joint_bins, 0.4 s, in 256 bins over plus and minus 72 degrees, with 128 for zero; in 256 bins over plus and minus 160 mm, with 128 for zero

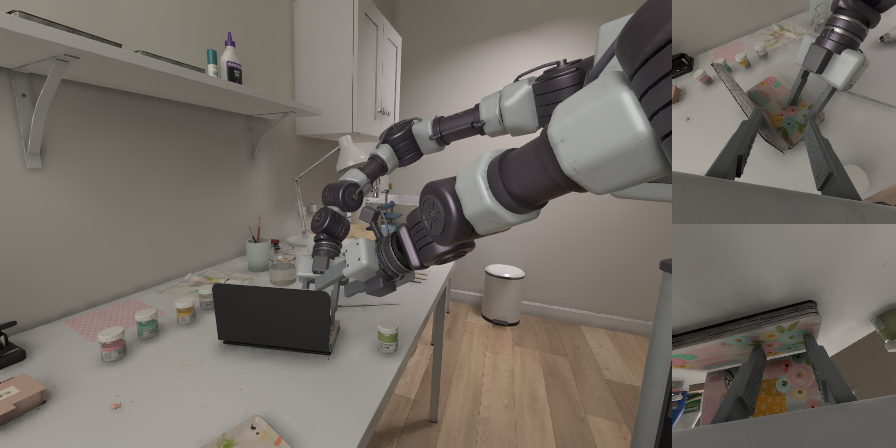R joints 69 66 -106 84 -24 22 51, 515 -336 26, 31 58 -76, -88 47 0, 49. L joints 80 -3 -115 91 -9 -34 -106, 501 -262 125, 42 -71 -56, -90 -23 -38, 54. Torso joints 713. Camera 663 257 339, -30 -94 -18, -95 31 0

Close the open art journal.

137 130 129 129 119 130 129 122 128 128 127 128 129 128 126 133 128
